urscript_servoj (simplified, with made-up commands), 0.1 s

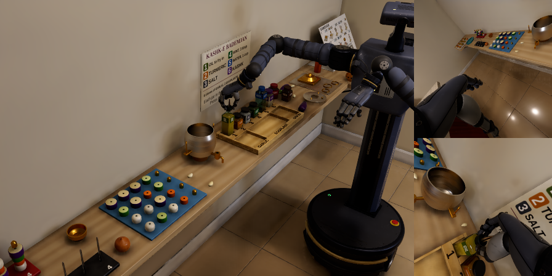R joints 91 88 -95 103 -128 80 -104, 461 -581 179, -6 -4 -100, 53 -85 0, 21, tips 14 28 124, 23 63 125, 6 65 125, -10 43 56, -22 42 51. L joints 86 18 -54 99 60 -101 45, 545 15 367, 0 0 -100, -93 37 0, 96, tips 15 12 123, 21 -106 124, 4 -106 125, -13 -107 122, -28 -104 102. Torso joints 677. Base. Camera 2032 474 1192, -68 -51 -53, -61 79 1
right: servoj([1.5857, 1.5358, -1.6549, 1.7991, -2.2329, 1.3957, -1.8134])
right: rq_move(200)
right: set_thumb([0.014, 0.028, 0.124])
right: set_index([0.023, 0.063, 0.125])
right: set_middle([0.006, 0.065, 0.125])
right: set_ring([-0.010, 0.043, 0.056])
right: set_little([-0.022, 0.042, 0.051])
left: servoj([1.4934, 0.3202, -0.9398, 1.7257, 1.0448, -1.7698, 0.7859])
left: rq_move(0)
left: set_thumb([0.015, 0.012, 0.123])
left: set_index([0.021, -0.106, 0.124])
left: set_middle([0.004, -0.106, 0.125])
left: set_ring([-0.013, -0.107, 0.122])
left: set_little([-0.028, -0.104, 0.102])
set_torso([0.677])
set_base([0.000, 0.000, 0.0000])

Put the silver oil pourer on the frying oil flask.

right: servoj([1.5805, 1.5465, -1.6562, 1.7994, -2.2358, 1.3850, -1.8177])
right: rq_move(239)
right: set_thumb([0.016, 0.052, 0.116])
right: set_index([0.022, 0.052, 0.121])
right: set_middle([0.005, 0.052, 0.120])
left: servoj([1.4939, 0.3200, -0.9400, 1.7267, 1.0446, -1.7705, 0.7867])
